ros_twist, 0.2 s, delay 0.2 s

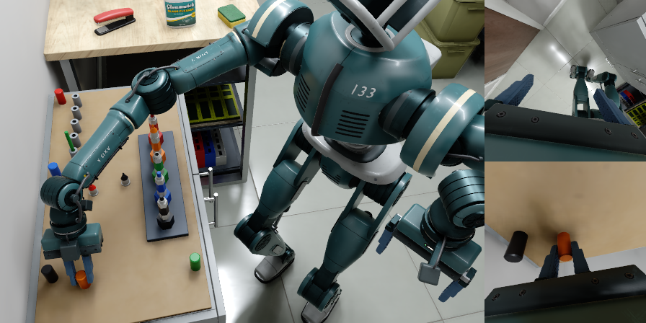R 679 -185 43, 26 35 -90, -81 58 -1, 23. L 298 320 276, 0 0 -100, 0 -100 0, 110. Base. Camera 751 322 939, -48 -43 -77, -70 71 4

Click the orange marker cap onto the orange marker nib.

right_twist: {linear: {x: -0.048, y: -0.026, z: 0.096}, angular: {x: -0.04, y: 0.01, z: 0.22}}
right_gripper: {position: 0.000}
left_twist: {linear: {x: 0.000, y: 0.000, z: 0.000}, angular: {x: 0.00, y: 0.00, z: 0.00}}
left_gripper: {position: 0.110}
cmd_vel: {linear: {x: 0.000, y: 0.000}, angular: {z: 0.00}}
